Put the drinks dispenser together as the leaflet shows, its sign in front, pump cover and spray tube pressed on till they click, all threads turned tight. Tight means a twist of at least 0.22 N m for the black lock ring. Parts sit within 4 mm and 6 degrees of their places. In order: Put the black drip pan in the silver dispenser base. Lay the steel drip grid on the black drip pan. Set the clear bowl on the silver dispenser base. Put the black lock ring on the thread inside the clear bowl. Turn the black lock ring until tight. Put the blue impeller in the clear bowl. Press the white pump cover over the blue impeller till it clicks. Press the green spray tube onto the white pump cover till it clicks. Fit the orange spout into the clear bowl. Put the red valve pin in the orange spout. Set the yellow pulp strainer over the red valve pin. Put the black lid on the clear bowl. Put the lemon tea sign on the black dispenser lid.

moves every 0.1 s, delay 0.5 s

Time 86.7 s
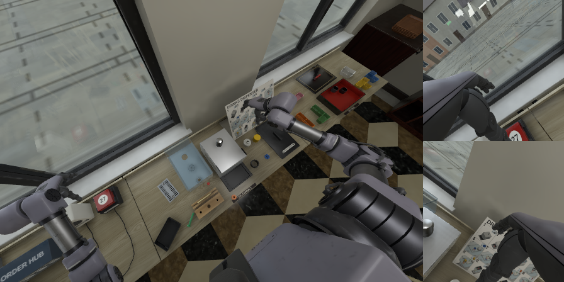C567 R549663357500600500443500583096t515488623i526605624m505606625r484606622l460602603e622616279 L347664265500600500556500417096t515512623i526395624m505394625r484394622l460398603e416638191

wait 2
Rr501490501l500498501
Rr504458494l505476507
Rr505437467l511447495
Rr503450447l512440467
Rr501478458l507462454
Rr500496480l501490466
Rr500499493l499502485
Rr500500495l500501494
R496503494500498500500t500503501i500497501m500496500r500501496 L506502494500504500500
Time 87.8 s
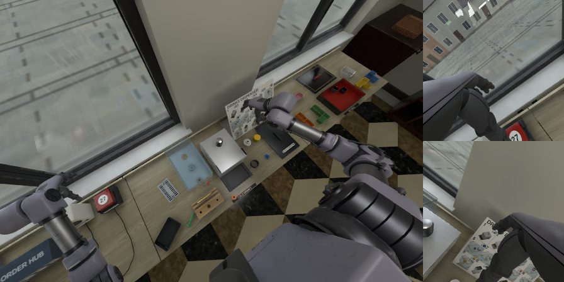C567 R549663357500600500443500583096t515488623i526605624m505606625r488562613l466574609e622616279 L347663265500600500556500417096t515512623i526395624m505394625r484394622l460398603e416638191

R490508485501495501500t500507501i499493501m500493500 L514505485500509500500
R482514473502493502500t500510501i499490501m500490500l500500499 L523509474500515500500
R476518466503490503500t500511500i499490500m500489500 L532511466500520500500
R472520460503488503500t500510500i499490500m500489500 L538513460500524500500
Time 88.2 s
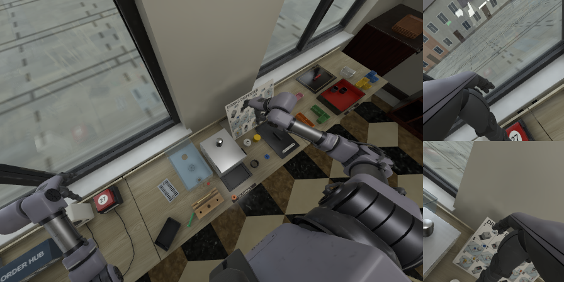C567 R549663357500600500443500583096t515488623i526605624m505606625r489539570l473538563e622616279 L347664265500600500556500417096t515512623i526395624m505394625r484394622l460398603e416638191

R471521457503487503500t500510500i499490500m500489500 L540514458500525499500
R470521458503487504500t500511500i499490500m500489500 L540514459500526499500
R470522458503487504500t500511500i499490500m500489500 L540514459500526499500
R470522458503487503500t500511500i499490500m500489500 L537513462500523499500
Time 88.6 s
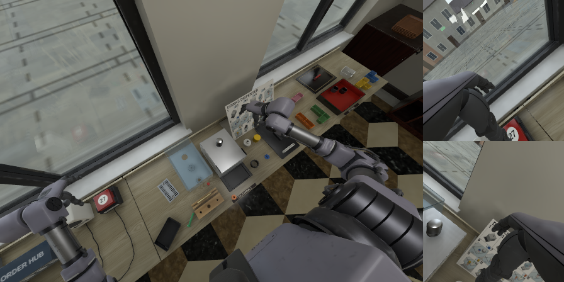C567 R545667351499600501439498579089t515495624i525598626m505599625r489540566l473537560e620621274 L353665259500600500546500411096t515512623i526395624m505394625r484394622l460398603e417639181

R470522458503487503500t500501500i500500499m500499500 L532511467500520498500
R470522458503487504500t501513498i500494499m500494498r500500499l500500499 L522507478500514498500
R470521458503487504500t500499500i500497500m500498500r500501500l500501500 L510503490
R473519461503488503500t500502500i500495500m500496500r500500501l500500501
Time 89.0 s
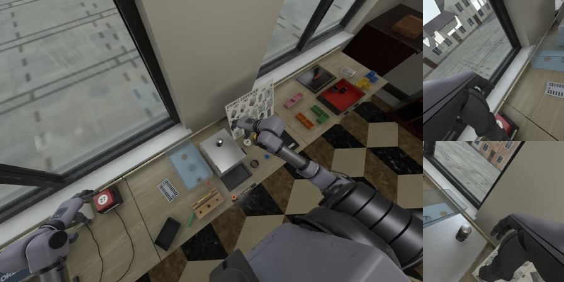C567 R533675334493600506425491566062t515508624i524585626m505585625r489540566l473538560e609638256 L369671242499600500511500401096t515512623i526395624m505394625r484394622l460398603e415632151

R477517468502490502500t500501500i500499500m500500501r500500501l500500501
R485511479501493502500t501521496i499491499m500491498r500500498l500500498
R494505490t499500500i500499500m500499500r500500499l500500499
Rt500501500i500499500m500498500
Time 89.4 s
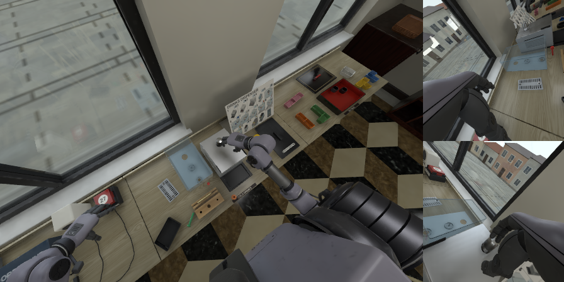C567 R520685316487599508415484550046t515517624i523578625m505577625r489540566l473538559e591649234 L382676229500600500483500401096t515512623i526395624m505394625r484394622l460398603e411615133

R500500501t499491502i500503501m500503501r500500501l500500501
L500500500
Ri500501500 B499502500
B497508500
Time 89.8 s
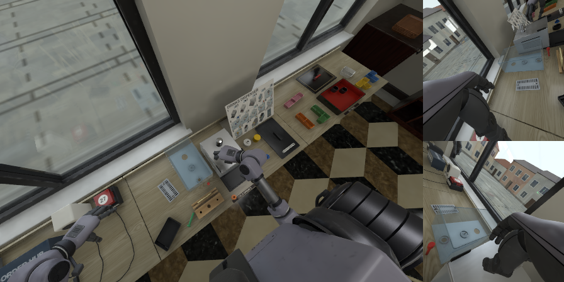C567 R509692302482598510409479537033t516524623i523572625m505572625r489540566l473538559e577650219 L383676228500600500482500402096t515512623i526395624m505394625r484394622l460398603e410614133

B494516500
B490525500
B487532500
B484539500
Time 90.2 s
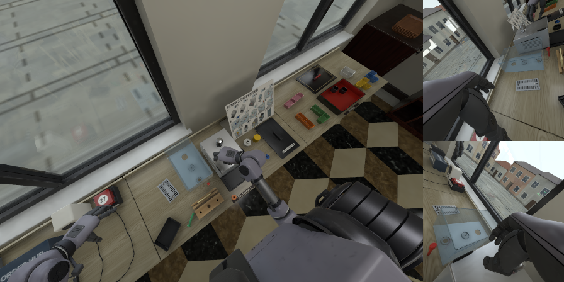C567 R509692302481598509409479536035t515522624i523572626m505572625r489540566l473538559e577650219 L383676228500600500482500402096t515512623i526395624m505394625r484394622l460398603e410614132

B481546500
B479552500
B478556500
R500500500 B476560500
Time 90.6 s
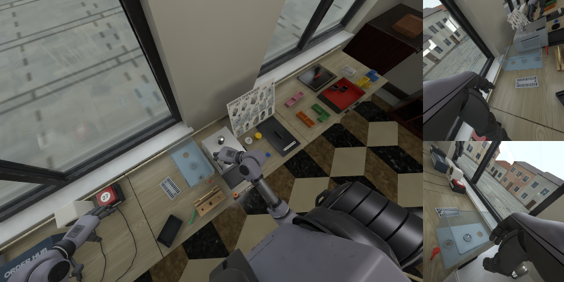C567 R509692302481598509409479536036t515521624i523572625m505572625r489540566l473538559e577650219 L383676228500600500482500402096t515512623i526395624m505394625r484394622l460398603e410614132

B475562500
B474566500
B474565500
B474565500
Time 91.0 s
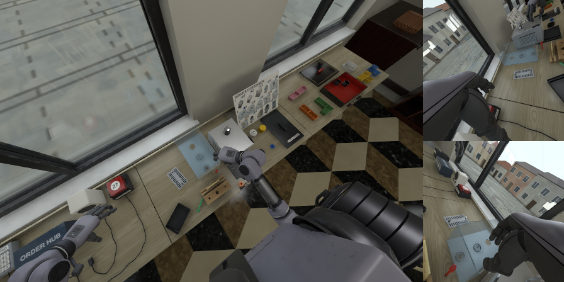C567 R509692302481598509409479536036t515521624i523572625m505572625r489540566l473538559e577650219 L383676228500600500482500402096t515512623i526395624m505394625r484394622l460398603e410614133

B474564500
B475562500
B476559500
B478555500
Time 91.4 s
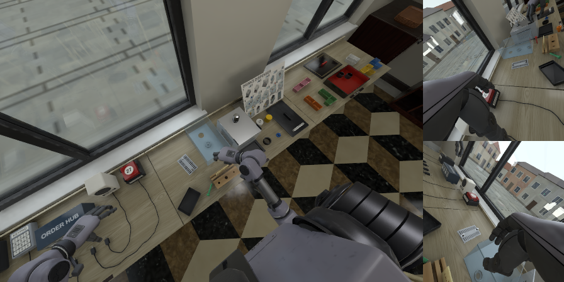C567 R509692302481598509409479536036t515521624i523572625m505572625r489540566l473538559e577650219 L383676228500600500482500402096t515512623i526395624m505394625r484394622l460398603e410614133

B481549500
B483543500
B485537500
B488530500
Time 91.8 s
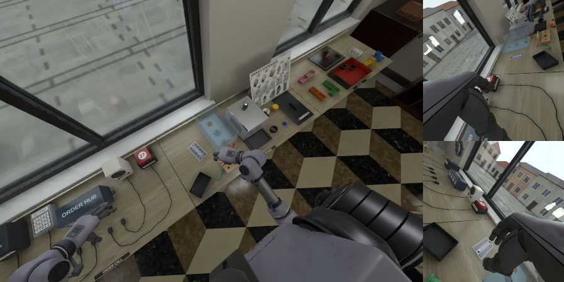C567 R509692302481598509409479536036t515521624i523572625m505572625r489540566l473538559e577650219 L383676228500600500482500402096t515512623i526395624m505394625r484394622l460398603e410614133

B491522500
B495514500
hold
hold
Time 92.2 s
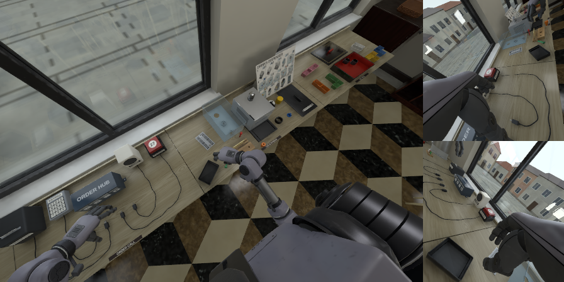C567 R509692302481598509409479536036t515521624i523572625m505572625r489540566l473538559e577650219 L383676228500600500482500402096t515512623i526395624m505394625r484394622l460398603e410614132

hold
hold
hold
hold
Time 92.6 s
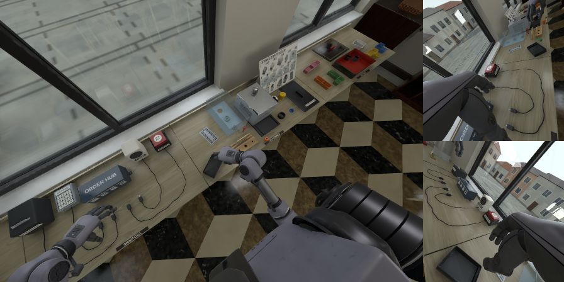C567 R509692301481598509409479536036t515521624i523572625m505572625r489540566l473538559e577650219 L383676228500600500482500402096t515512623i526395624m505394625r484394622l460398603e410614133

hold
R500502500 L500502500
R500508500e500508500 L500508500e500508500
R500516500e500517500 L500516500e499516500
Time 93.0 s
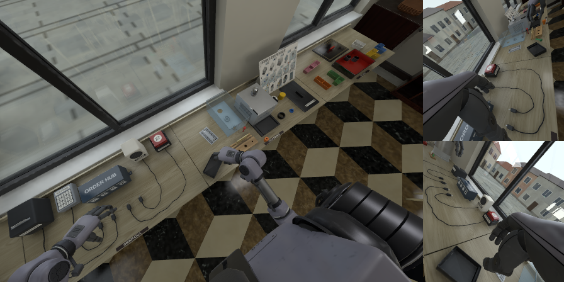C567 R509692302481598509409479536036t515521624i523572625m505572625r489540566l473538559e577650219 L383676228500600500482500402096t515512623i526395624m505394625r484394622l460398603e410614132

R500522500e500522500 L500522500e501523500
R500525500e500522500 L500525500e503526501
R500523500e500521500 L500523500e502524501
R500517500e500520500 L500517500e497516499
R500509500e500514500 L499509500e496508498
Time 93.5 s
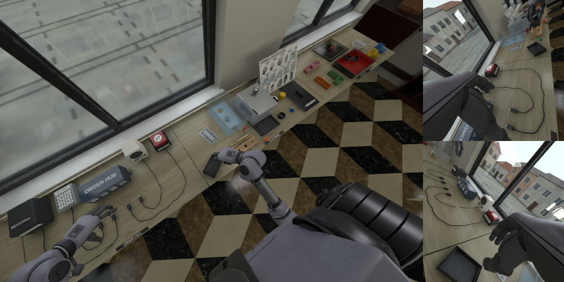C567 R509692302481598509409479536036t515521624i523572625m505572625r489540566l473538559e577650219 L383676228500600500482500402096t515512623i526395624m505394625r484394622l460398603e411615133

L500502500
hold
hold
hold
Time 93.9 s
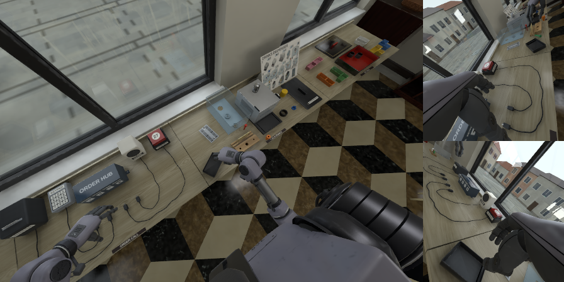C567 R509693302481598509409479536036t515521624i523572625m505572625r489540566l473538559e577650219 L383677228501600500482500402096t515512623i526395624m505394625r484394622l460398603e411616133

R500515500
R500531499
R500542499
R499547499
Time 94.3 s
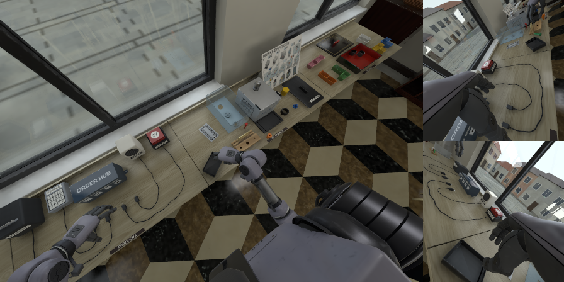C567 R509692302481598509409479536036t515521624i523572625m505572625r489540566l473538559e577650219 L383676228500600500482500402096t515512623i526395624m505394625r484394622l460398603e410614132

R500543500
R500536500
R500528500
R500521499
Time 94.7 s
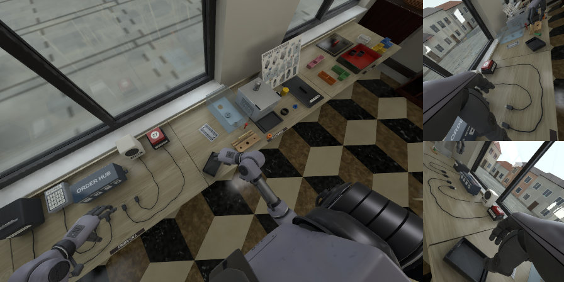C567 R509698302481598509409479536036t515521624i523572625m505572625r489540566l473538559e577650219 L383676228500600500482500402096t515512623i526395624m505394625r484394622l460398603e410614132

R500511499
hold
hold
hold
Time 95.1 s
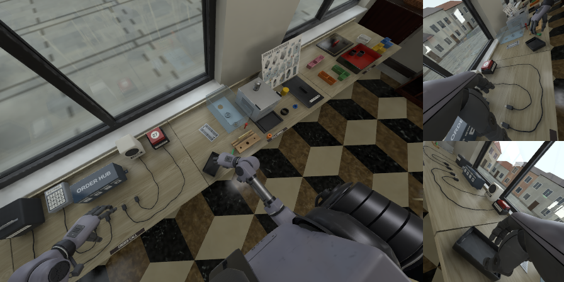C567 R509716302481598509409479536036t515521624i523572625m505572625r489540566l473538559e576651222 L383676228500600500482500402096t515512623i526395624m505394625r484394622l460398603e410614133

R499513502t500504500i500497500m500497500
R499525504500499500500t500506500i500495500m500495500
R499524504
R500516502t500505500i500495500m500495500
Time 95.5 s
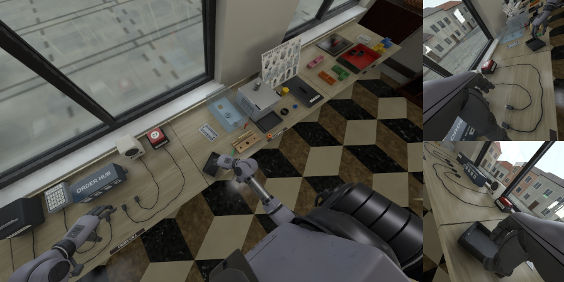C567 R509722301481598509409479536036t515521624i523572625m505572625r489540566l473538559e575652223 L383676228500600500482500402096t515512623i526395624m505394625r484394622l460398603e410614133

R500509499t500504500i500495500m500495500
R500503499t500504500i500495500m500495500
Rt500504500i500495500m500495500
Rt500504500i500495500m500495500
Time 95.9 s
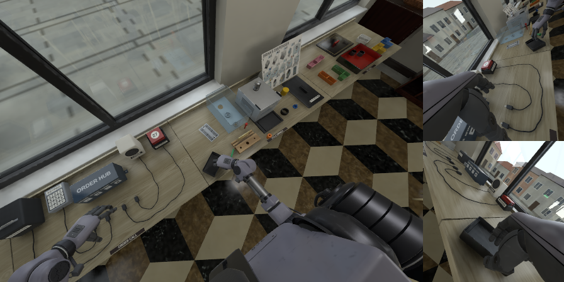C567 R509729302481598509409479535028t515525624i522569625m505568625r489540566l473538559e574652225 L383676228500600500482500402096t515512623i526395624m505394625r484394622l460398603e410614132

Rt500505500i500495500m500495500
Rt500505500i500495500m500495500
Rt500505500i500495500m500495500
Rt500505500i499495500m500495500
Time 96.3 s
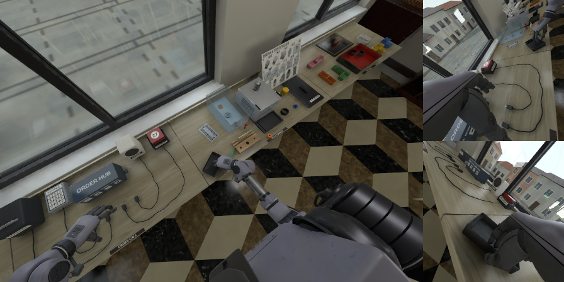C567 R509732302481598509409479535017t515530624i522563625m505563625r489540566l473538559e573653228 L383676228500600500482500402096t515512623i526395624m505394625r484394622l460398603e410614133

Rt500505500i499494500m500495500
Rt500501500i500498500m500499500
Rt502519492i499490495m500492495r500500499l500500499
Rt505536481i499482491m500485490r500500497l500500497
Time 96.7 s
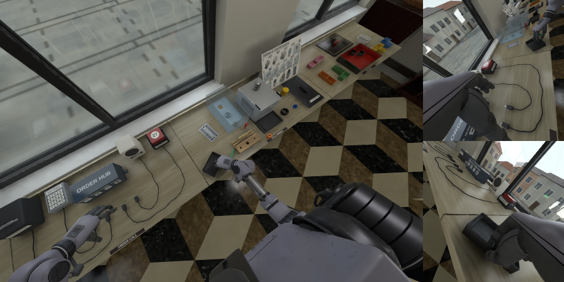C567 R509732302481598509409479535006t515536625i521557625m505556625r489540566l473538559e573653227 L383676228500600500482500402096t515512623i526395624m505394625r484394622l460398603e410614133

Rt508545470i498476486m500479486
Rt508543471m500479486r500500497
Ri498474486m500478486r500500497l500500498
Rt508542472l500500498
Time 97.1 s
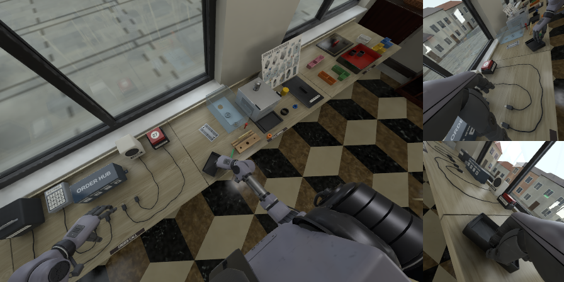C567 R509732302481598509409479535000t515538625i521554626m505553626r489540566l473538559e573653227 L383676228500600500482500402096t515512623i526395624m505394625r484394622l460398603e410614133

R500498500m500478485r500500497l500500498
R500494500l500501498
R500488500r500501497l500501498
R499482501
R498472502r500501498l500501498
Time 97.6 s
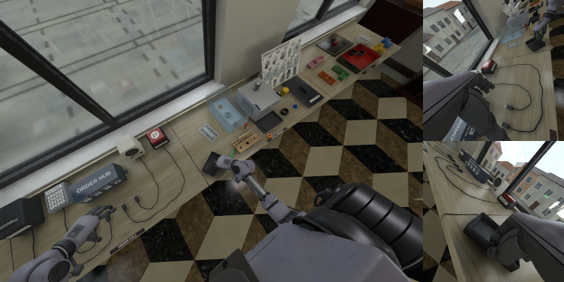C567 R509732302481598509409479535000t514542623i521554625m505552625r489540562l473538556e573653227 L383676228500600500482500402096t515512623i526395624m505394625r484394622l460398603e410614133

R496460503
R495451505
R495446506r500501499l500501499
R494443506500499500500
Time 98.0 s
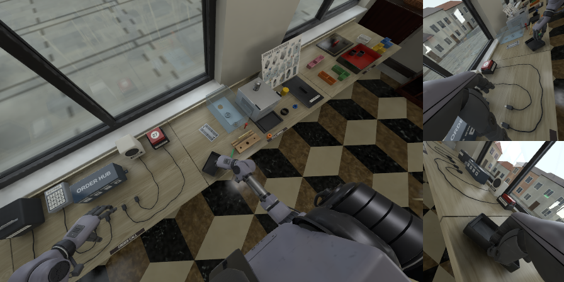C567 R509729302481598509409479535000t514542623i521554625m505552625r488541559l473539553e573653226 L383676228500600500482500402096t515512623i526395624m505394625r484394622l460398603e410614133

R494443506
R494447506
R495453505
R497468503
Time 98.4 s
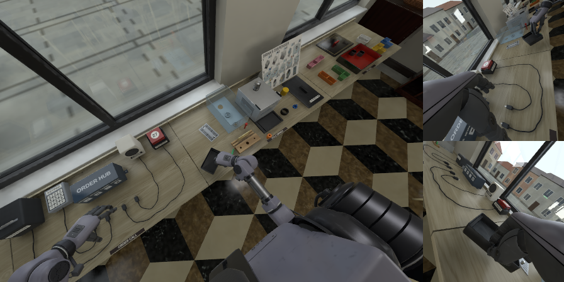C567 R507713304481598509409479535000t514542623i521554625m505552625r488542557l472540552e574652223 L383676228500600500482500402096t515512623i526395624m505394625r484394622l460398603e410614133

R498485502
hold
hold
R500500500
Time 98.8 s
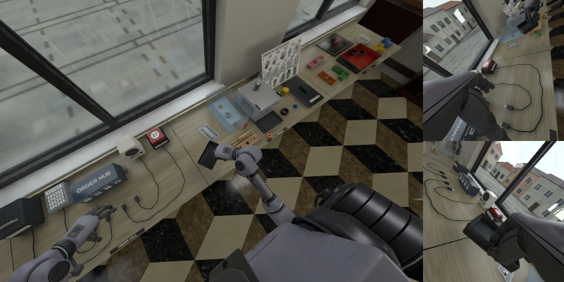C567 R505689306482598509408480535000t514542623i521554625m505552625r488543556l472540551e572652223 L383676228500600500482500402096t515512623i526395624m505394625r484394622l460398603e410614133

hold
B501498498
B505492493
B511483484
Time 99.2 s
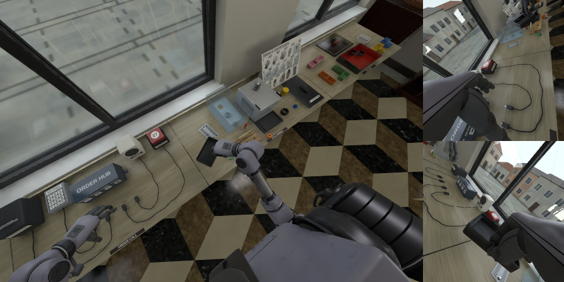C567 R504681307482598509408480535000t514542623i521554625m505552625r488543556l472540551e570653225 L383676228500600500482500402096t515512623i526395624m505394625r484394622l460398603e410614133

B517474476
B521466468
Rt508541473i498473485m500477485 B525459461
B529452455
B532447451
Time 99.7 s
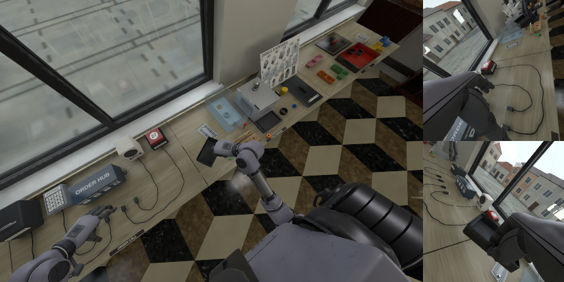C567 R504681307481598509408480535000t514542623i521554625m505552625r488543556l472540551e570653225 L383676228500600500482500402096t515512623i526395624m505394625r484394622l460398603e410614131

B533445449
B534442446
R501500500 B534441445
B534442446
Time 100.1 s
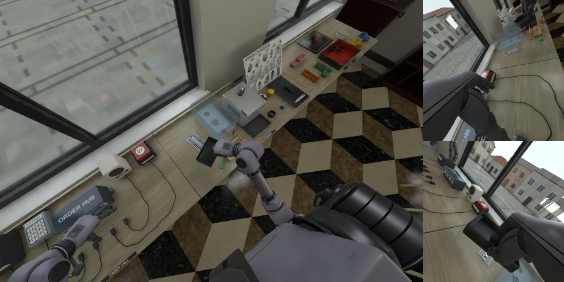C567 R504681307481598509408479535000t514542623i521554625m505552625r488543556l472540551e569653223 L383676228500600500482500402096t515512623i526395624m505394625r484394622l460398603e411614128

B533445448
B531448451
B529451455
B525459462
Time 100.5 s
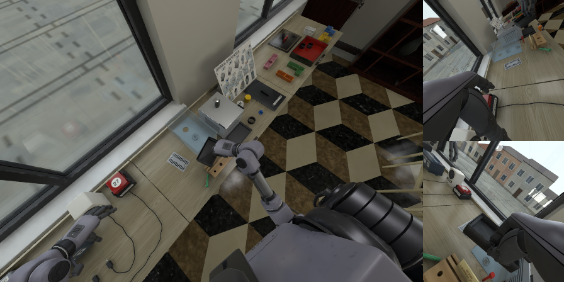C567 R504681307481598509408479535000t514542623i521554625m505552625r488543556l472540551e569653223 L383676228500600500482500402096t515512623i526395624m505394625r484394622l460398603e411615127

B521467468
B516474475
B511482483
B505491491
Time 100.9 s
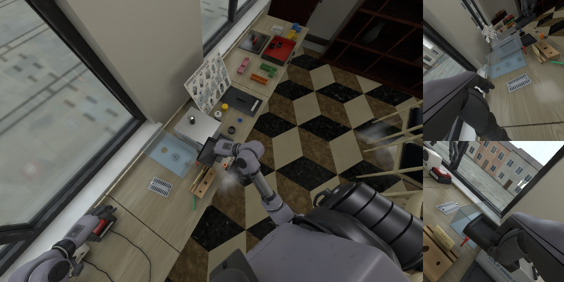C567 R504681307481598509408479535000t514542623i521554625m505552625r488543556l472540551e569653223 L383676228500600500482500402096t515512623i526395624m505394625r484394622l460398603e411615128

hold
hold
hold
hold
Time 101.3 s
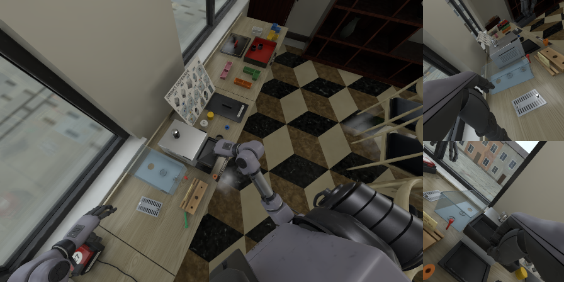C567 R504681307481598509408479535000t514542623i521554625m505552625r488543556l472540551e570653224 L383676229500600500482500402096t515512623i526395624m505394625r484394622l460398603e410615131

hold
hold
R498517502501500501500
R497537504501500502500
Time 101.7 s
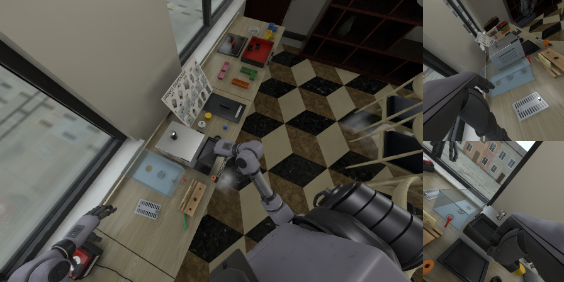C567 R504681307481598509408479535000t514542623i521554625m505552625r488543556l472540551e571653225 L383676228500600500482500402096t515512623i526395624m505394625r484394622l460398603e410614133

R496551504501499503500
R495556506502499503500
R495557506502500502500t509541474i498472484
R495555506502500502500
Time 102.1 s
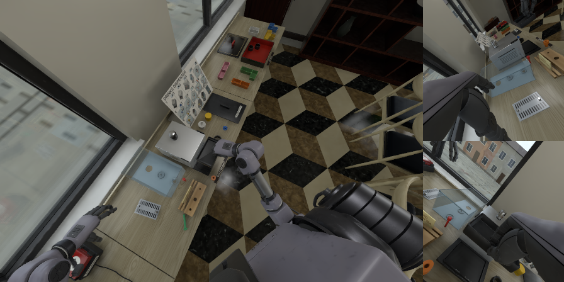C567 R504682307481598509408479535000t514542623i521554625m505552625r488543556l472540551e570653225 L383676228500600500482500402096t515512623i526395624m505394625r484394622l460398603e410614133

R496542505501500502500
R497531504
R498522501
R498517500
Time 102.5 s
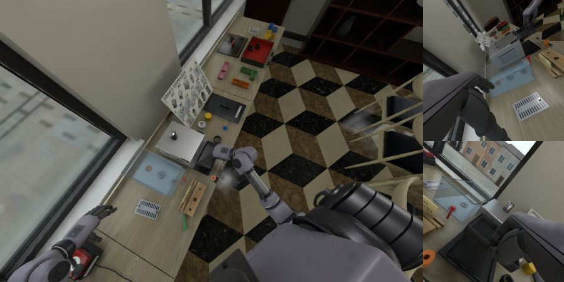C567 R502704309478597511409475533000t514542623i521554625m505552625r488543556l472540551e572653227 L383676228500600500482500402096t515512623i526395624m505394625r484394622l460398603e410614132

R499510500
hold
hold
R500500500
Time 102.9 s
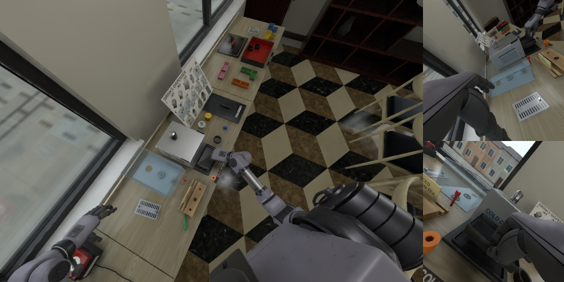C567 R500721311476596511409473533000t515542623i521553625m505552625r488543556l472540551e569654232 L383676228500600500482500402096t515512623i526395624m505394625r484394622l460398603e410614132

R499502500501500499500
R498503500501500498500
R498503500501500497500
R498503501501500497500
R498504501501500497500
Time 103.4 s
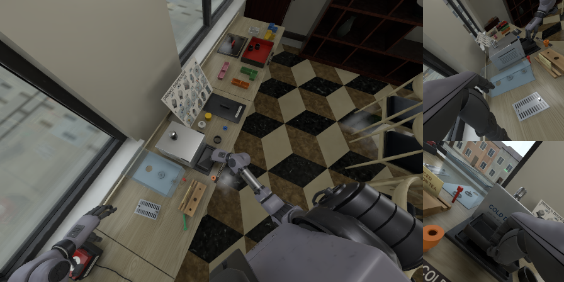C567 R500724311476596512409473533000t515542623i521553625m505552625r488543556l472540551e568654233 L383676228500600500482500402096t515512623i526395624m505394625r484394622l460398603e410614133

R498504500501500497500
R499504500
R500504500
R500504500
